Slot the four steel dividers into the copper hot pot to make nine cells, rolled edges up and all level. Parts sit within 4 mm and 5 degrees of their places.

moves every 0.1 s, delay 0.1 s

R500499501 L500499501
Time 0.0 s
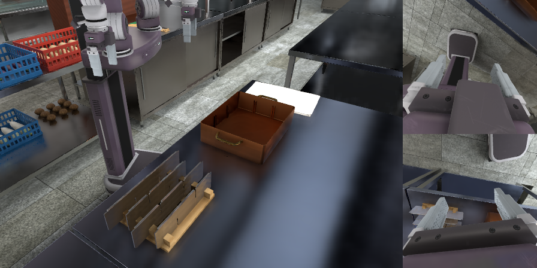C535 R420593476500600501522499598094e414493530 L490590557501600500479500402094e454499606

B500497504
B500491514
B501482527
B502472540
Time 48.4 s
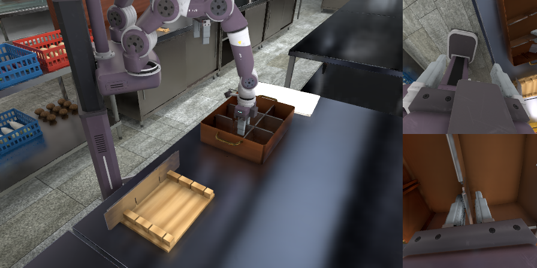C535 R543663483499600499555501583024e515542487 L502590551500600500538500407094e444499571

R498498500
R498493500
R499485501
R499472501
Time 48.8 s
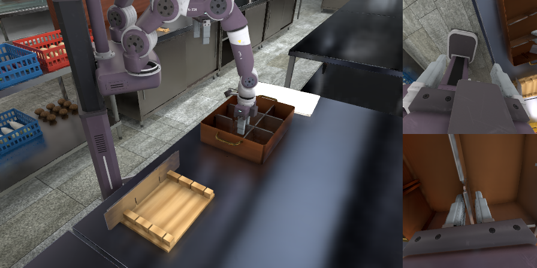C535 R543660483499600499555501583024e514540487 L502590551500600500538500407094e444499571

R499460500500500500503
R498452498500501500500
R494451495500503500500
R487459484500508501500
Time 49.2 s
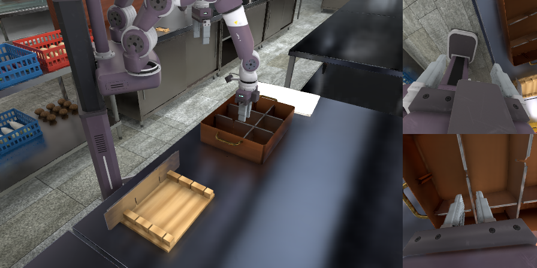C535 R542641482499600499557501582027e505525487 L502590552500600500538500407094e444499571

R480469472500513501500
R475482465500516500500
R471492462500517500503
R471497462499518501500
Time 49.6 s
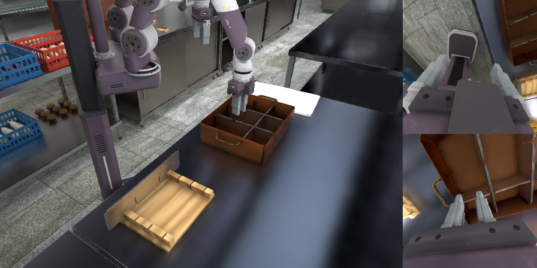C535 R533633467500600500574500567030e496517479 L502590551500600500538500407094e444500571

R471498461499519501500
R470498461499518501500
R469498462499518500500
R468498464499519500500
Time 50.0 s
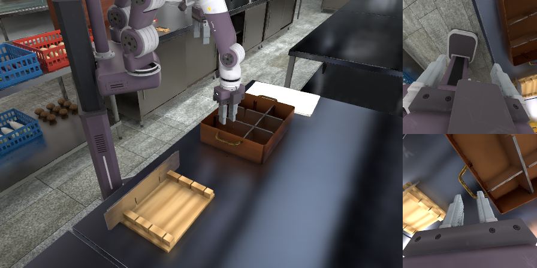C535 R520632451499600500590501544030e489515470 L502590551500600500538500407094e444499571

R467498465500519500503
R465498466500518501500
R464498467499518501500
R463498468499519500500
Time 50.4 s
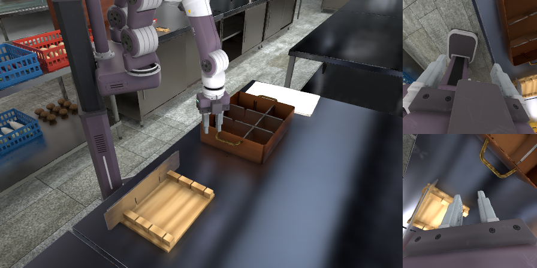C535 R506631436499600501598500518033e480514461 L502590551500600500538500407094e444499571

R463498469499518500500
R462498470499518501500
R461498471499519501500
R460498472499519501500
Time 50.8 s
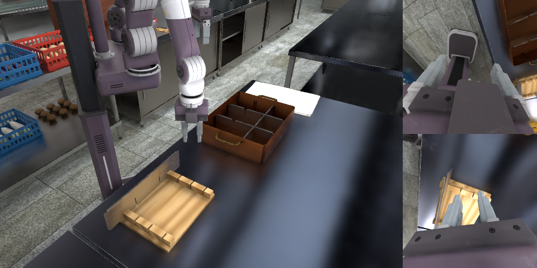C535 R490631423500600501599500490033e471514454 L502590551500600500538500407094e444499571

R459498472499518501500
R459498473499518501500
R459498474499519501500
R459498475499518500500
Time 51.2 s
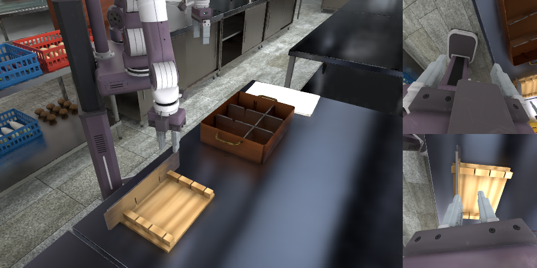C535 R473630411500600500593500463033e461515448 L502590551500600500538500407094e444499571

R462498478500516500500
R470498483500513501500
R480499489499509501500
R490499495
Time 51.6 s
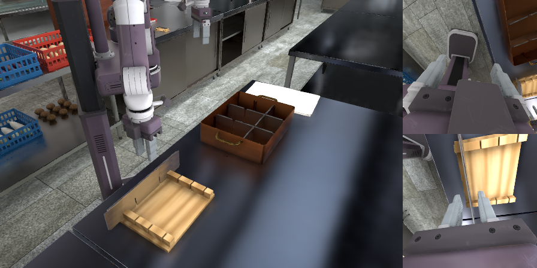C535 R460630403500600500584500445033e454516445 L502590551501600500538500407094e444499571

R496499499
hold
hold
R500506501
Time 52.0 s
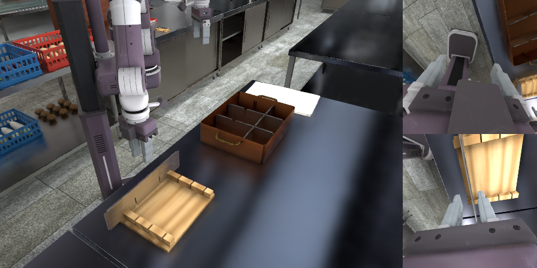C535 R459630402500600500583500445033e454516444 L502590551501600500538500407094e444499571

R500515502500500500497
R500525502
R500532502500500500497
R500533502
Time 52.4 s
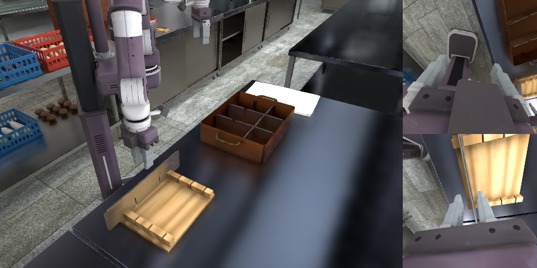C535 R459640403500600500583501445027e454523439 L502590551501600500538500407094e444499571

R500530502
R500525502
R499521502499500500496
R499520501
